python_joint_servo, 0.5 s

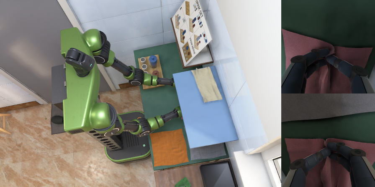R joints -15 17 67 -20 -44 -151, 632 -99 19, 6 -1 -100, -100 7 -6, 0, tips 0 -3 141, 12 6 144, -12 7 144. L joints -14 21 61 -10 -39 -165, 658 93 19, 7 0 -100, 99 -8 7, 0, tips 0 5 141, 12 -6 144, -12 -7 144. Torso joints 678. Base. Camera 350 -612 1825, -6 40 -91, 98 -16 -13
right.servo_j([-0.270, 0.295, 1.172, -0.346, -0.761, -2.637])
right.gripper.move(0.000)
right.move_thumb(0.000, -0.003, 0.141)
right.move_index(0.012, 0.006, 0.144)
right.move_middle(-0.012, 0.007, 0.144)
left.servo_j([-0.243, 0.368, 1.064, -0.179, -0.679, -2.886])
left.gripper.move(0.000)
left.move_thumb(0.000, 0.005, 0.141)
left.move_index(0.012, -0.006, 0.144)
left.move_middle(-0.012, -0.007, 0.144)
torso.move(0.678)
base.move(0.000, 0.000, 0.000)

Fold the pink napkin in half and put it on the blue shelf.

right.servo_j([-0.314, 0.132, 1.396, -0.586, -0.613, -2.439])
right.move_thumb(0.000, 0.011, 0.133)
right.move_index(0.012, -0.007, 0.137)
right.move_middle(-0.012, -0.008, 0.137)
left.servo_j([-0.270, 0.167, 1.350, -0.360, -0.524, -2.721])
left.move_thumb(0.000, -0.009, 0.133)
left.move_index(0.012, 0.007, 0.137)
left.move_middle(-0.012, 0.007, 0.138)
